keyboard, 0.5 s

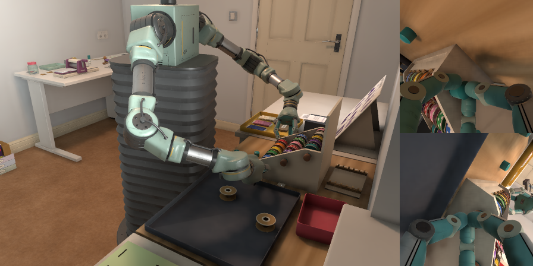R 208 546 955, 45 50 74, 27 -87 42, 0, tips 0 -6 146, 7 5 147, -7 5 147. L 364 543 1209, -22 68 -70, 53 68 51, 11, tips 0 7 142, 16 -6 146, -15 -5 146. Base. Camera 594, 0 39 92, 100 -1 0

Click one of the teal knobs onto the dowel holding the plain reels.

R> d10 r3 w15 thumb 0 -1 0 L> a8 s13 z19 thumb 0 -7 -5 index -10 6 -15 middle 9 6 -15
